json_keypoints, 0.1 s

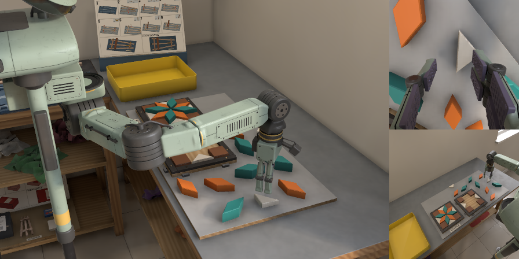R 674 -318 80, 0 1 -100, -70 -71 0, 49. Base. Camera 88 -1290 886, 31 81 -49, 93 -36 -1
{"arm": {"points": [674.7, -318.7, 200.1, 698.3, -293.3, 80.1, 649.9, -342.3, 80.0]}, "base": [0.0, 0.0, 0.000]}

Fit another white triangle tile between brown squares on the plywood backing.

{"arm": {"points": [679.9, -331.6, 193.1, 705.1, -308.2, 73.1, 654.7, -355.1, 73.1]}, "base": [-0.1, 0.0, 0.000]}
